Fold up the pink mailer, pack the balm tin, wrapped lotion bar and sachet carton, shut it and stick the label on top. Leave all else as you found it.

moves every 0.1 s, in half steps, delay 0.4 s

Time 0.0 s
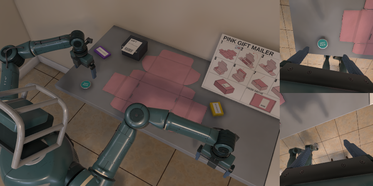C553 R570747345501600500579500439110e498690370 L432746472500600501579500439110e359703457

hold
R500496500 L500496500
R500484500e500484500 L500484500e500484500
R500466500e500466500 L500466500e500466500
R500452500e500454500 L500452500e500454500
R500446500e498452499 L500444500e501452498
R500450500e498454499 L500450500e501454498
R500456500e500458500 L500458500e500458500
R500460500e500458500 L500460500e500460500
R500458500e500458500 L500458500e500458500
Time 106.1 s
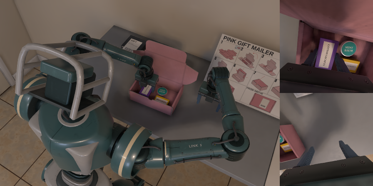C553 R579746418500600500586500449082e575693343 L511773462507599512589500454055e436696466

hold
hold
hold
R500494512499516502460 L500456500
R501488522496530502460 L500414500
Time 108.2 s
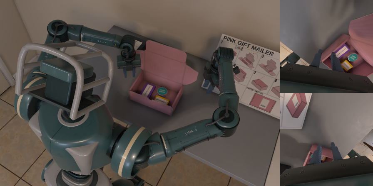C553 R579737436487599499511500401031e571689364 L485748468501600500599499515030e410682473

R500486528501538505500 L463472534492464498500
R500486528501538505500 L476470539492464498500
R501486526502538504500 L495472544493464496500e488490497
R498488527502534504500 L512474547493464496500
R475492530501522503500 L526476546493464496500
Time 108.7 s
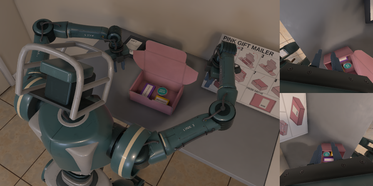C553 R579733444482598505473500404031e569687369 L472741476504600493587499549030e396681473

R451498531 L532480545494464494500
R437500532 L534480544496464495500
R440500530 L534480544496464495500
R463500520 L537480543495464492500
L538482537497468493500
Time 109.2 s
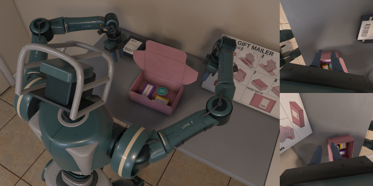C553 R574731451481598509454500411031e567686374 L476735487511599490569500572030e397680473

R500500500 L547488512499480495500
L559496484
L562500470500498500500
L558500469
L538500479
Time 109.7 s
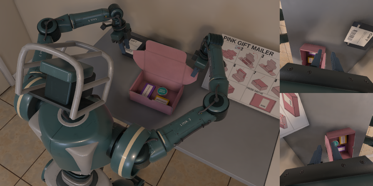C553 R566731455481598509454500411031e565686376 L487730495519598490546500589030e406680473

hold
hold
hold
R501502498500500500470 L496500502500500500470
R502502497 L492500505
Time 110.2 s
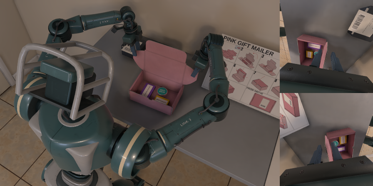C553 R566731455481598509455500411031e565686376 L497730490518598490545500589030e416680471

R502502497 Le494492499
R499500497500504500500 L497500501500498500500
R497500493500516500500 L499500495500486500500
R495500490500530500500 L496500491500470500500
R491500488500538500500 L495500485500462500500
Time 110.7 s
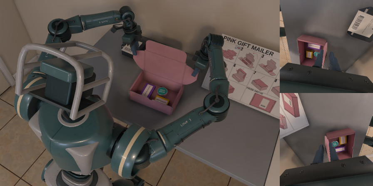C553 R566731454481598509454500411009e566686376 L496731491518598490545500589011e415679471

R491500488500540500500 L495500485500460500500
R490500489500538500500 L497500486500460500500
R490500489500540500500 L498500485500460500500
R489500491500540500500 L499500486500460500500
R489500491500540500500e504488481 L499500486500460500500
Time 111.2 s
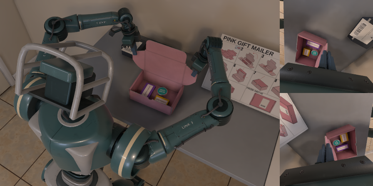C553 R565731452484598514434500425002e568685370 L495730488520598495523500597002e411676471

R488500493500540500500e503486483 L501500487499460502500
R488500493500540500500 L502500485499460502500
R487500495500540500500 L502500485499460502500
R487500495500540500500 L502500485499460502500
R486500496500540500500 L504500486499460502500
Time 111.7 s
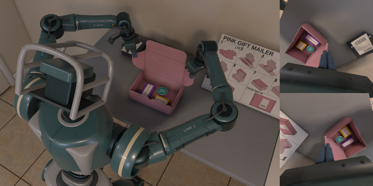C553 R562731449490598519412500452002e570683365 L495730484521598503488500599002e409672470

R486500496500540500500 L505500487499460502500
R486500496500542500500 L505500487499458502500
R487500499500542500500 L507502488499458502500
R487502499500540500500 L505502487500458500500e519478484
R487502499501540498500 L505502487501460498500
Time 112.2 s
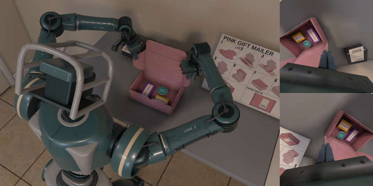C553 R558731448497598521401500485002e570681363 L496730480519598510455500589002e411668468

R484504495504540498500e496482495 L507504485504460498500
R483504494509540496500e498484492 L505506484507460497500
R482508491512538496500 L502508480510460495500
R483508490515538495500 L501510479512462491500
R484512488520536493500 L499512478514464488500
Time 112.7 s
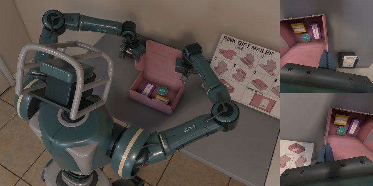C553 R553731448505597523402500520002e569679363 L499731476516597518427500568003e416663464

R483514485523534493500 L497514477518468485500
R485518482527528490500 L494518475522472483500
R487522478531522488500 L489522475525478482500
R488526474533514487500 L485526475529484482500
R490528473534510486500 L484528476532490482500
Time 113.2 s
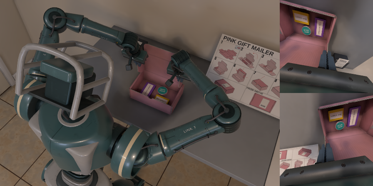C553 R548733445518592534412499548003e570678359 L500733471518592535410501544003e419656459

R492532474535508484500 L485532479533492480500
R492532479534506486521 L485532482532492482500
R495522485521504492500 L490520489521494489500
L496508495
R500500500
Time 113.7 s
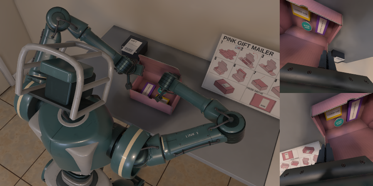C553 R544740440533575557417493556003e573683352 L498739464529575559407507535003e427650450

R498498496
R487488476498498499500e501488487
R483476455497494498500e499482467 L499504497501500498500
R520472456487494502500 L496512495511504497500e514514504
R563476473476494509500 L491522492523508497500e526532511
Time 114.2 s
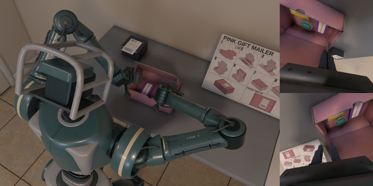C553 R543742438536568564418491556024e574687351 L496742463530568567406509534002e432651448

R587478499470496515500 L492528490527506493500e536548517
R580480522470496515500 L493528491525504489500e540558519
R551486554470494515500 L495528492522502487500e538562518
R519496581470494515540 L497524493519500488500e532560517
R487508592470494515540 L498516496511500493500e519542511
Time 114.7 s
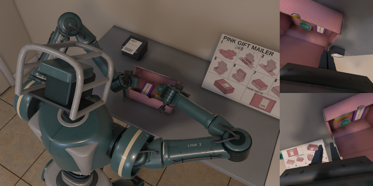C553 R552736430530578555416495553024e574684337 L495745461535557574408506538002e437656450

R465516586471496513540
R441522567471496513535
R425528551471496513500 L500502500
R415532540473494514500
R414534535473494514500
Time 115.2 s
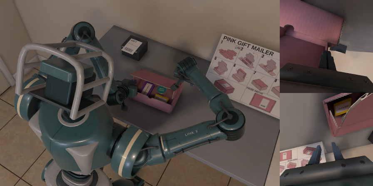C553 R554736451515594530414498550049e569677361 L494750460539543581409508540002e443668453

R415536533471496513500
R420532532473496514500
R448520520483496509500
R477510507
hold
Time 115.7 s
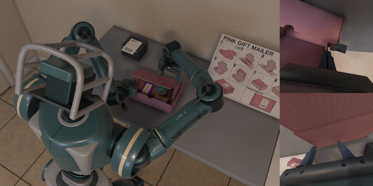C553 R534744460504600508412500547070e557680386 L494750460539543581409508540002e443668453

hold
R493510508 L503498499500502500522
R490514517
R491514515500500500500
L498496499
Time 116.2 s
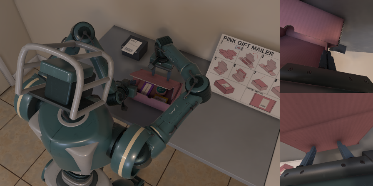C553 R528746463500600500411500546070e552682393 L494750460539544581408508539002e443668453

L477480484e479500515
L453460474499502502476e459486522
R503504499 L433448490497512510500
R504506498 L433444514496522519500
R501514494 L461450519493528524500
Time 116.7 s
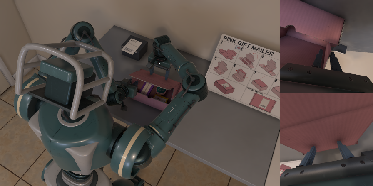C553 R526747465500600500411500545070e550683396 L493748458540544581409508540024e442668454

R497524489 L498456508492532525500
R497534486 L527472481492532525500e451454480
R497538486 L540492456495532525500e499468474
R498538487 L544514438495532525500e536484475
R501536491 L544530431492530525500e550498479
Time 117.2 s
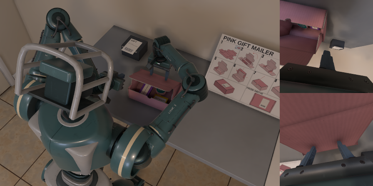C553 R525749464500600500411500545070e550684395 L481735458546554570418497557000e417653458

R501528494 L542542430492530525500e558508481
R503520495 L542552434492532525500e560516485
R504512498 L541562448493532524500e558526493
L536572463493530524500e552534499
L523568481493530524500e532530505
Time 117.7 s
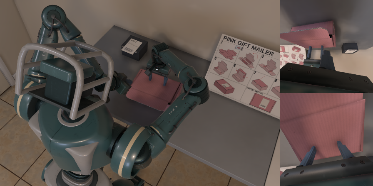C553 R524756462500600500411500545070e552687395 L492739444549569553439484577000e424650452

L509556493492532525500e511520509
L500548500492532525500e505512508
L501548503492532525500e509512505
L501548505492530525500e514510499
L500540504492530525500e513506494
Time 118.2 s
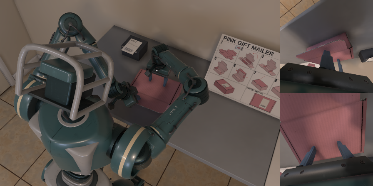C553 R524757462500600500411500545070e552687395 L499756435544584533470479593000e435656451

L492506490492532525500
R503508502 L481468473492532525500
R509486528 L467448457493532526500
R515464560 L454442452492532525520
R517470569 L458458468493530524500
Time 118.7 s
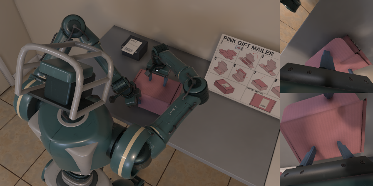C553 R524756462500600500411500545070e552687395 L499763435533593518498481598000e437656450

R515496560 L471476490494526522500
R518516555 L481488500495524520500
R518516552 L485488502495524520500
R510510534 L483490501495524520500
L485488502494522517500
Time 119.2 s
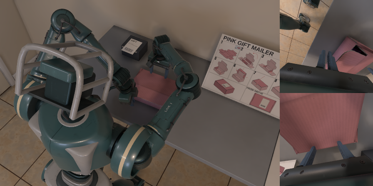C553 R527752475500600500411500545070e543688402 L491752427515599506527490596018e428653453

L490494501496514511500
hold
hold
L500500500
R498506499 L504500500
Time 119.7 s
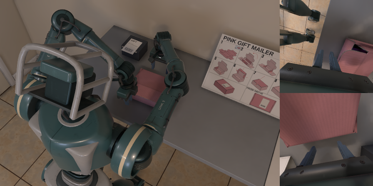C553 R529754482500600500411500545070e536692408 L487749427501600500545500589020e427658457

R495538497 L529502501
R489566496499502502500 L554506504500502500500
R491554492 L551510516
R493520491 L534512529
L522514541504500498500e510512503
L526520550e510512503
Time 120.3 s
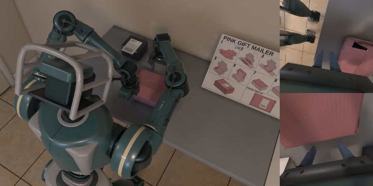C553 R528761481500600500411500546070e536696408 L492749428500600500546500589020e431660456

R493500496 L531522558508498495500e511518504
L531520558508498495505e509520505
L526514553507500497500
L523512544504500498500
L515522530505500496500
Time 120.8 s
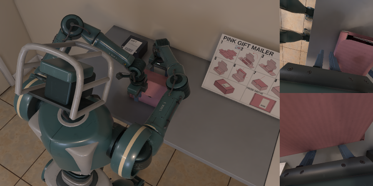C553 R528764480500600501411500546070e537696407 L500753437501600502546498589019e435664457

R498494496 L505540515508500495500
R499462502 L501552505520500491500
R501428503500498500490 L499554502526500488500
R494416487 L498534499519500488500
R485430463 L498514499
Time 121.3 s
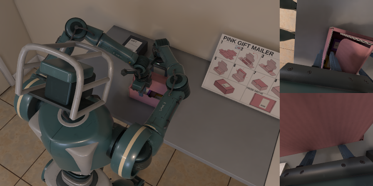C553 R527764480500600500412500547070e537696407 L504759446504600508546491588023e437668458

R482452445e545452460
R485470432e549456453
R487482425
R488488427
R491492453
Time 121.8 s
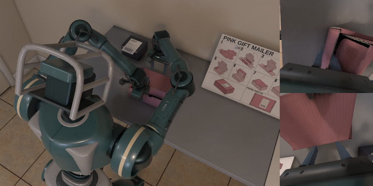C553 R525747474500600501411500546060e543685402 L504766446511597520545477586023e441666454

hold
hold
hold
hold
hold
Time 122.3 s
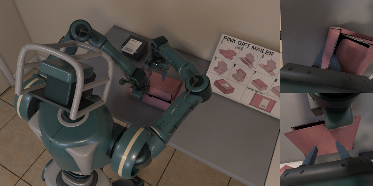C553 R522744460500600501411500546060e552680392 L504766446511597520545477586023e441666454

R503524499
R504544500500502500500 L499500502503500499500
R504542498 L504486505513500494500
R501522498 L508470507524502487500
R499514497 L506456501524502487500
R499512497 L496452491520500491500
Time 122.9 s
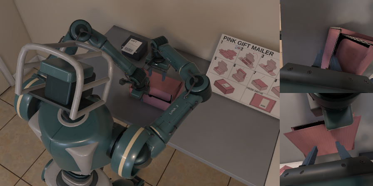C553 R523747460500600500411500546060e552682393 L504766446511597520545477586023e442666454

R498518496 L484452469520498491500
R497526493 L469454458522500487506e491456464
R498532492 L452460490519502488500e466464491
R500530496 L438468537514504492500e439468517
R499526497 L431472568511508493500e422468525
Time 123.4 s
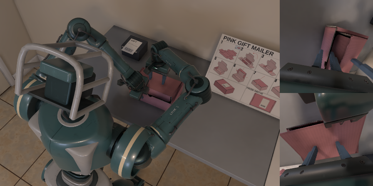C553 R523751460500600501412500547060e553683393 L504757445519591537543459580023e442655444

R500522500 L432474574511510493500e415472526
L439478578513510494500e408494541
R500512500 L446482582514508492500e394526567
L451488590514508492500e381554582
L454490592514510492500e372570577
